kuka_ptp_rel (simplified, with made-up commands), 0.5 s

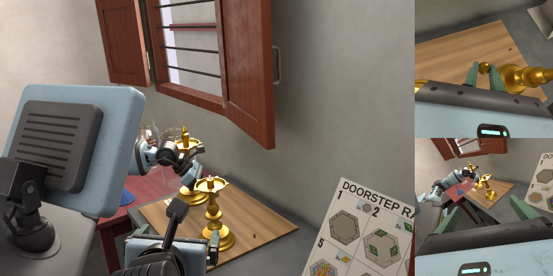R joints 102 36 -24 130 -83 68 18, 405 -56 361, 20 94 -27, 96 -24 -11, 110. L joints 132 96 -94 107 -88 51 -3, 524 520 122, 67 -16 -72, -24 -97 0, 25. Torso joints 297. Base. Camera 420 -587 718, 9 94 -34, 99 -12 -9

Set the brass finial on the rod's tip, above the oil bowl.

L: PTP_REL {A1 4.96, A2 -2.75, A3 14.96, A4 6.33, A5 -6.17, A6 20.06, A7 20.91}
L: GRIP(12.1)
